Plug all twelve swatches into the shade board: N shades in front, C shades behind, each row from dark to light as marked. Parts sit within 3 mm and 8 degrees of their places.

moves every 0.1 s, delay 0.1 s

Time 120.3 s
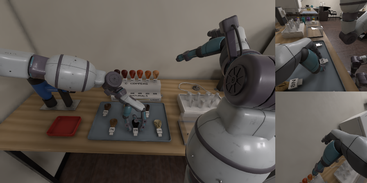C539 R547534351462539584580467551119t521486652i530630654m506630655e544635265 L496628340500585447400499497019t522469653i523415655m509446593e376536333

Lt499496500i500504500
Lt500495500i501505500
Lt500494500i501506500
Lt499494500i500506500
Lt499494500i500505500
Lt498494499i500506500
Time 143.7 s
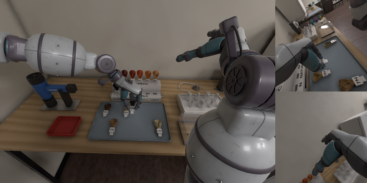C539 R547534351462538584580467551119t521486652i530630654m506630655e544635265 L491614365500600495400500495008t522462654i524422655m509444580e370522327

L487493523530500500500t501487497i501512497
L489497521527500500500t502486496i502513496
L489500520525501500500t502486496e486506488
L490501520524501500500e488513490
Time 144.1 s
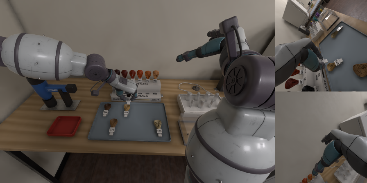C539 R547534351462539584580467551119t521486652i530630654m506630655e544635264 L485611376500593536400502495007t522461654i524423655m509444579e362520319

L490502521524500500500
L490503522525500500500
L490502524525500500500
L490503523524499500500
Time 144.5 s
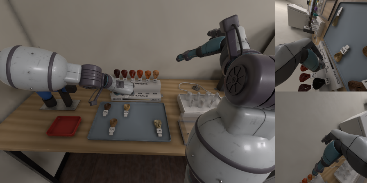C539 R547534351462539584580467551119t521486652i530630654m506630655e544634265 L481610386500575566400503497007t522461654i524423655m509444579e356527315

L492504522523499500500
L494506520517500500500
L496507518509500500500
L497508515t502488497i501511497
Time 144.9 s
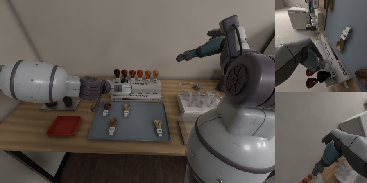C539 R547534351462539584580467551119t521486652i530630654m506630655e544634265 L478611395499555584400503497007t522461654i524423655m509444579e354536313

L499509510501500500500t502492498i501507498m500500499
L500506505t501493498i500506498m500499500
L500504502m500500501
Li501506499
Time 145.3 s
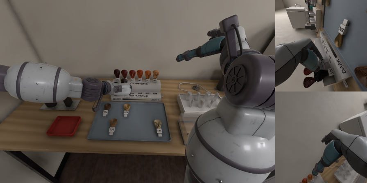C539 R547534351462539584580467551119t521486652i530630654m506630655e544635265 L478614399499554584400503497008t523462654i523422655m509444579e355537315

L500502500
hold
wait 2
L499501499t501494499m500500501
L498503498501500499500t501495499m500500502
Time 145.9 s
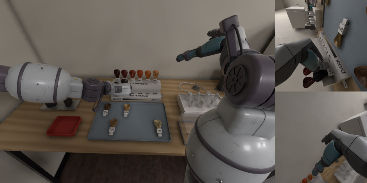C539 R547534351462539584580467551119t521486652i530630654m506630655e544635265 L478614399499554584400503497008t523461653i523421655m509445580e355537315

L498504498
L499505499i500506499e500497501
L500503500m500501501e503495503
L501502500t500495499
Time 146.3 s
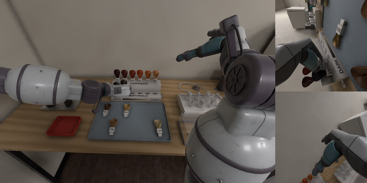C539 R547534351462539584580467551119t521486652i530630654m506630655e544635265 L477616399500553585400504497008t523462654i523422655m509445581e355538315

L500503499m500500501
L500502500
L500502500
L500502500
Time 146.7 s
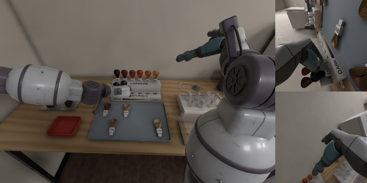C539 R547534351462539584580467551119t521486652i530630654m506630655e544635265 L477617398500553585400504497008t523462654i523422656m509445583e356538315

hold
L499502500
hold
hold
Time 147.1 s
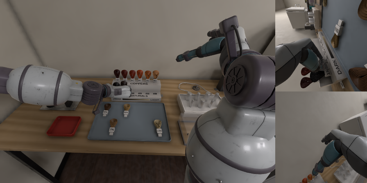C539 R547534351462539584580467551119t521486652i530630654m506630655e544635265 L477618398500553585400504497008t523462654i523422656m509445583e356538316

L500500500
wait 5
L500501501
L500502501499500500500
L500504501
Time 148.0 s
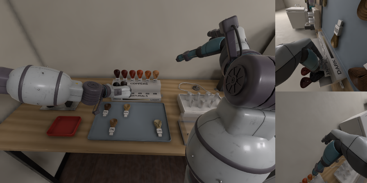C539 R547534351462539584580467551119t521486652i530630654m506630655e544635265 L477618398500553585400504497008t523462654i523422656m509445583e356538316

L499506500499500501500
L499507500498501501500t501494499i501507498m500500501
L499506501t501493498m500500499
L499506501498500501500t501492498i501509497m500500498
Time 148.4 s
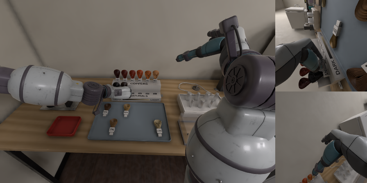C539 R547534351462539584580467551119t521486652i530630654m506630655e544635265 L477619398500554584400503498008t522462654i523422656m509445583e356538316

L499507501t502491498m500500497
L500506501t502491498i501511497
L500505501499500500500m500499498
hold
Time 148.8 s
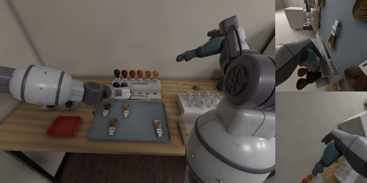C539 R547534351462539584580467550119t521486652i530630654m506630655e544635265 L477621399500555583400503498007t522461653i523422655m509445580e357538317

L500501501500500500500
hold
hold
L500501500
hold
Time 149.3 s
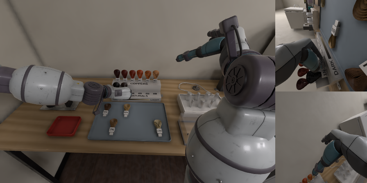C539 R547534351462539584580467551119t521486652i530630654m506630655e544635265 L477621399500555583400503498008t522461654i523422655m509444579e357538317

hold
Lt503490497
L500501501499499500500
L500502501497498500500
L501502501497497501500
L501502502497497501500
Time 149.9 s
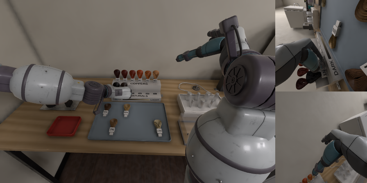C539 R547534351462539584580467550119t521486652i530630654m506630655e544635265 L477621399499557582400503496008t522461653i523422655m509444579e357537317

hold
hold
hold
L500502501498499500500
L500502501497498500500
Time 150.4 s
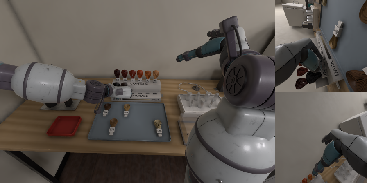C539 R547534351462539584580467551119t521486652i530630654m506630655e544635265 L478621399497559581400502494008t522462653i523423655m509444579e359536319

L500502501497498501500
L500502500497498501500
hold
hold
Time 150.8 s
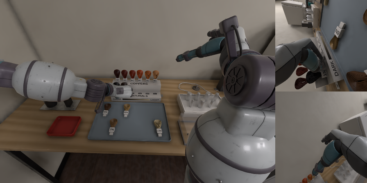C539 R547534351462539584580467550119t521486652i530630654m506630655e544635265 L478621399494562579400501492007t523461653i523423655m509444579e360534320

hold
L500501501t501496499i501505499
L500500501t500501500i500501500
Li500499500
Lt500501500
Lt500501500i500499500
L500500501t500502500i500499500
L501497497t499506500i499495499m500500501
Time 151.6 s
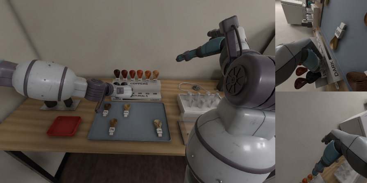C539 R547534351462539584580467551119t521486652i530630654m506630655e544635265 L478621398494562578400501491008t524461653i523421655m509444579e360534320

L502493493t498510500i499493499m500499504
L502489488497501500500t498507501i499494500m500501508
L500487486492501500500m499500507
L496488488488500500500t499500500m499500507
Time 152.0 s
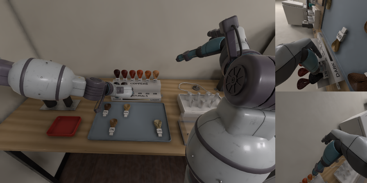C539 R547534351462539584580467551119t521486652i530630654m506630655e544635264 L478618395495565576400501492020t522470653i522414655m509445585e359532318

L492491491485500501500i500501500m500500503
L490492493483501501500i500501500m500500503
L490491494483501500500m500500502e505466497
L492493495485501500500m500500502
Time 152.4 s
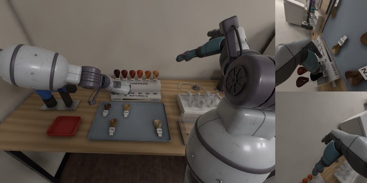C539 R547534351462539584580467551119t521486652i530630654m506630655e544635264 L475614390496579561400499493019t521469653i522414655m509445590e358522316

L492495495488500500500
L493497495490500501500m500501502
L493498495491501501500e522454503
L491496498491500501500e524453502
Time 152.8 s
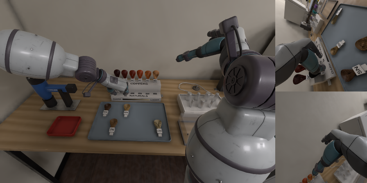C539 R547534351462539584580467551119t521486652i530630654m506630655e544635264 L473613387497588548400499495019t521469653i522415655m509445592e361509315

L490495499491499501500e516469500
L492496497491499500500e505487498
L493497497491500500500e493507497
L492497496490501500500e483523495
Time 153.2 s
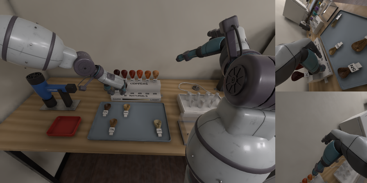C539 R547534351462539584580467551119t521486652i530630654m506630655e544635265 L469611386496593537400498495019t521469653i522415655m509446593e367496315

L485498493482501500500
L477500489472501500500
L470504485465502500500
L467509483462502500500
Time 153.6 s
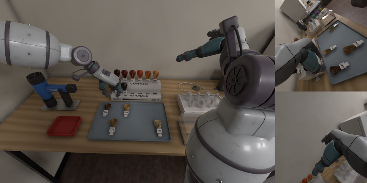C539 R547534351462539584580467551119t521486652i530630654m506630655e544635265 L462611381497600507400497497019t521469653i522415655m509446593e359509313

L470514486462502500500
L476518490463502500500
L487519494471502500500
L495518497482501501500e520514521
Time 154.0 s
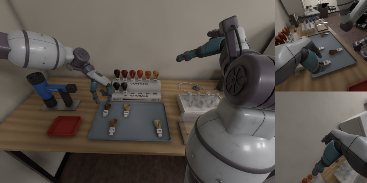C539 R547534351463539584580467550119t521486652i530630654m506630655e544635265 L450616373499590457400499502019t521469653i522415655m509446593e363517320

L500514498491500501500e509515511
L502509497497500501500e503512505
L502505498e500506501
Le499504500
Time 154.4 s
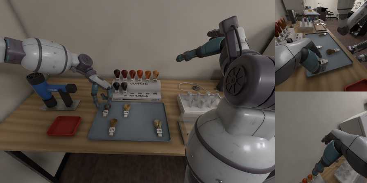C539 R547534351462539584580467551119t521486652i530630654m506630655e544634265 L451621371498585447400499503019t521469653i522415655m509446593e369523326

hold
hold
L503503497
L507506495e501505502
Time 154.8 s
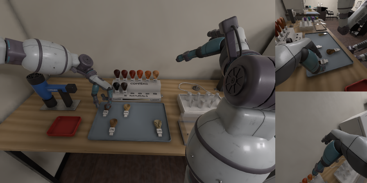C539 R547534351462539584580467551119t521486652i530630654m506630655e544635264 L451621371497585447400499503019t521469653i522415655m509446593e368524326

L508508495e500510502
L506509496e500508501
L503510497e501507502
L501509499
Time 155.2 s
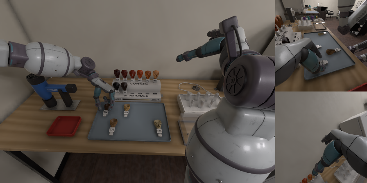C539 R547534351462539584580467551119t521486652i530630654m506630655e544634264 L453624369497585447400499503019t521469653i522415655m509446593e368526327

L500508500500500500500
L500508500
L500506500
L500503500
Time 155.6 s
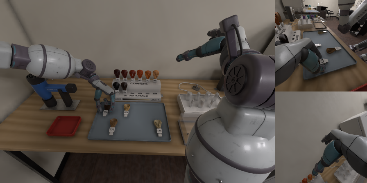C539 R547534351462539584580467551119t521486652i530630654m506630655e544635265 L454628369497585447400499503019t521469653i522415655m509446593e369528327

L500502500
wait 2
Lt500499500i500501500
Lt500496500i500505500
hold
Lt500496500i501505500
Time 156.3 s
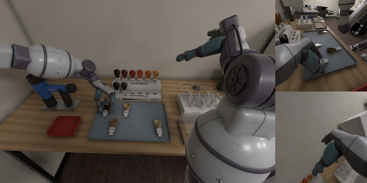C539 R547534351462539584580467551119t521486652i530630654m506630655e544635265 L454628369497585447400499503016t522467653i523417655m509446593e369528328

L499503500t500496500i501505500
Li500505500
Lt499496500i500505500
Lt499499500i500506500
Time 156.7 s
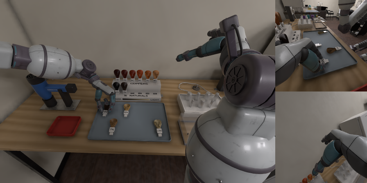C539 R547534351462539584580467551119t521486652i530630654m506630655e544635265 L454628370497585447400499503010t523464653i524422655m509446593e370528328

Lt499496499i500505499m500500499
Lt500491498i501509497m500500496
Lt500486496i502512495
Lm500500496
Li502513496m500500496
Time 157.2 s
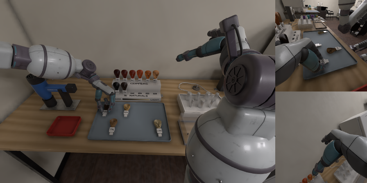C539 R547534351462539584580467551119t521486652i530630654m506630655e544635265 L454628370497585447400499503008t523463653i524424655m509445589e370528328

Lt500487497m500500496
Lm500500496
hold
Lm500500496
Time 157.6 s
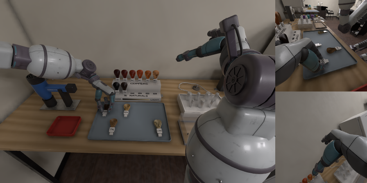C539 R547534351462539584580467551119t521486652i530630654m506630655e544635265 L454628370497585447400498503008t523463653i524424655m509445585e370528328

hold
Lm500500496
hold
hold
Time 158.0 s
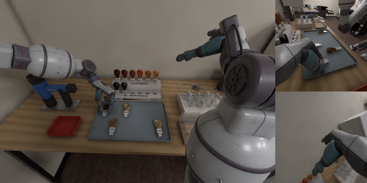C539 R547534351462539584580467551119t521486652i530630654m506630655e544635265 L454628370497585447400498503008t523463653i524424655m509445580e370528328

L500497499
L500492499
L500486500502500499500t501488497i502511497m500499500
L501482500505500499500t501492498i501507498m500499499
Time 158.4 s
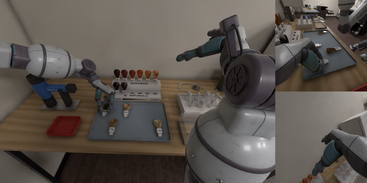C539 R547534351462539584580467551119t521486652i530630654m506630655e544634265 L454627369497585447400498503008t521463653i524425655m509445579e369527327

L506479501513500500500t501494499i501505499m500499500
L513478502523500500500m500500501
L523477505531499499500t502493498i501506498
L531478509536499498500t502491498i501508498
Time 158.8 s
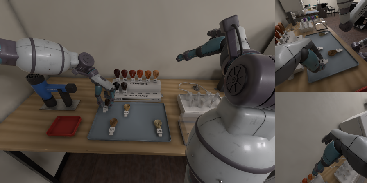C539 R547534351462539584580467551119t521486652i530630654m506630655e544634265 L456619370497593464400498503009t521463653i524424655m509444579e362524321

L534481512536499498500t502490498i501509498
L533487513535499498500t501488497i501511497
L527493511529499498500t502487496i502513496m500500499
L519497508521500498500e504484500
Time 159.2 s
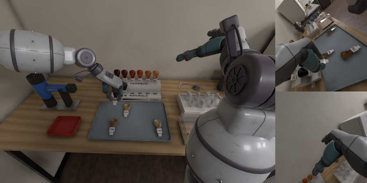C539 R547534351462538584580467551119t521486652i530630654m506630655e544635265 L469612378498599513400498500008t522463653i524424655m509445579e357519314

L514499506516500499500e507484503
L513500506515500499500e507488504
L513501506515499499500e508490505
L513501506515500499500e505501505
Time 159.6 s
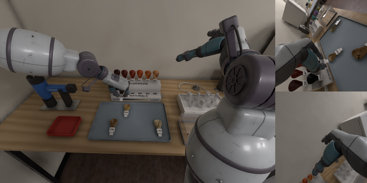C539 R547534351462539584580467551119t521486652i530630654m506630655e544635265 L477611382499592539400500499008t522463653i524424655m509445579e360513315

L514501507515500499500e500517505
L514501509516500499500e497529505
L514501509516500499500e497533505
L513501510517500499500e500530506
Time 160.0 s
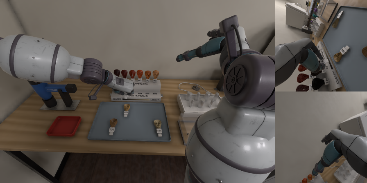C539 R547534351463539584580467550119t521486652i530630654m506630655e544635265 L483610386500582557400501499008t522463653i524424655m509445579e361517318

L514502511519499499500e503530508
L515502513521499499500e504531510
Re500500499 L513504514520499499500e506528509
L507503516514500499500
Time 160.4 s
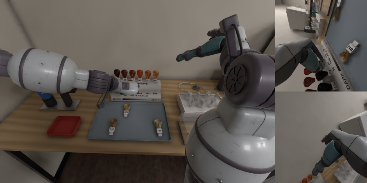C539 R547534351463539584580468550119t521486652i530630654m506630655e544635265 L489610391499565576400501498008t522463653i524424655m509445579e362529321

L501507515508500499500
L498507514t502489497i501510497
L497508509t502490498i501508498
L498506505t502494499i500505499
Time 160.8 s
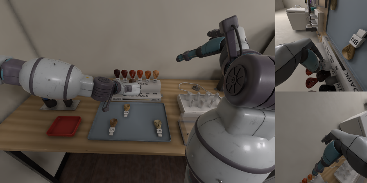C539 R547534351462539584580467551119t521486652i530630654m506630655e544635265 L490612397500554584400503498008t522463653i524424655m509445579e364535324

L499504502m500500501
hold
L500501500m500500502
hold
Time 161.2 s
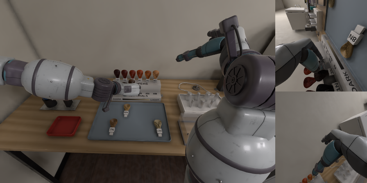C539 R547534351462539584580467551119t521486652i530630654m506630655e544635265 L490614399500553584400503498009t523463653i523423655m509445580e364535324

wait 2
L500501500500500501500
L501502500500500502500t500494499m500500501
L501502499500500502500t500495499
L501503499i501505499m500500501
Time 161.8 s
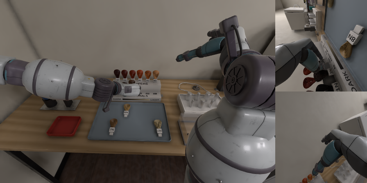C539 R547534351462539584580467551119t521486652i530630654m506630655e544635265 L490615399499554584400501498009t523463653i523423655m509445581e365535325

L501503500m500500501
L500503500m500500502
L500502500
L500502500
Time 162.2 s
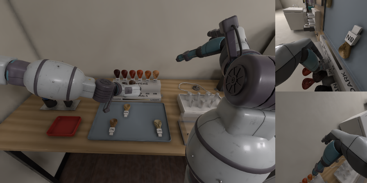C539 R547534351462539584580467551119t521486652i530630654m506630655e544635265 L490616398499553584400501498009t523463653i524423655m509445583e366535325

hold
L500501500
L500502500
hold
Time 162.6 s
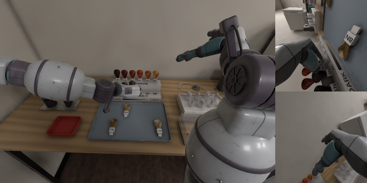C539 R547534351462539584580467551119t521486652i530630654m506630655e544635265 L490616398499553585400501498009t523463653i524423655m509445583e366535325

L500500500
Lt501494499i500506498
hold
Lm500500499
hold
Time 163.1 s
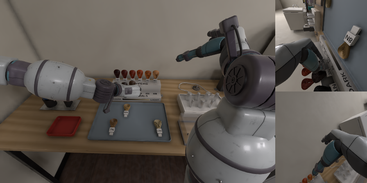C539 R547534351462539584580467551119t521486652i530630654m506630655e544635265 L490616398499554584400501498009t522463653i524424655m509445583e366535325

hold
Lt501495499i500504499
Lm500500501
L500501500499499500500
L500502500499498499500
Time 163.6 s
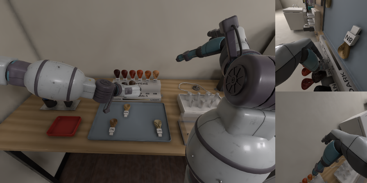C539 R547534351462539584580467551119t521486652i530630654m506630655e544635265 L490616398498554584400501498009t522463654i523423655m509445583e366536325

hold
L500502500500498499500i501505499m500501501
L500502501500498499500t502494498i501506498m500501500
Lt502493498i501507498m500500499
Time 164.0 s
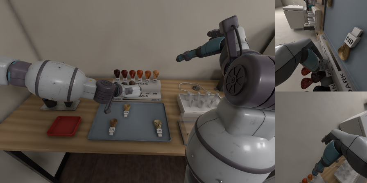C539 R547534351462539584580467551119t521486652i530630654m506630655e544635265 L490617398497554584400502495009t522463653i524423655m509445584e366536326

L500502500t502492498i501508498m500499497
Lt502491498i501508498
Lt502490498i501509498m500499497
Lt502489497i501510497
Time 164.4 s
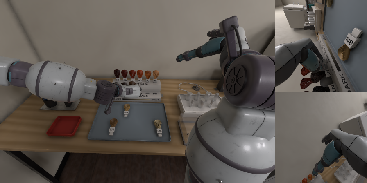C539 R547534351462539584580467551119t521486652i530630654m506630655e544635265 L490617398497554584400502494009t522463653i524424655m509444580e367536326

L499502501499499500500t502487497i502513497
L499504501i502513496m500500499
L500506501499499500500
L500507501499499500500e503498503
L499506501499499500500e506496504
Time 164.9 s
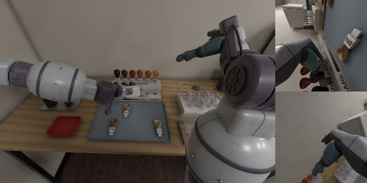C539 R547534351462539584580467551119t521486652i530630654m506630655e544635265 L490618398496555583400503493008t522463653i524424655m509444579e367537327

L499506501e504496503
L499506501499499500500e504498503
L499505501e502498502
Lt504486496
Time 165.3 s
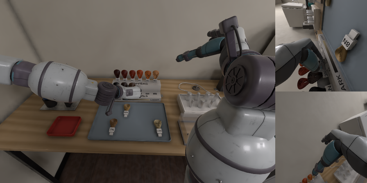C539 R547534351462539584580467550119t521486652i530630654m506630655e544635265 L490620398495556583400503492008t521463653i524425655m509444579e368535328

R500501501 L500501501500500500500
R500501501
hold
hold
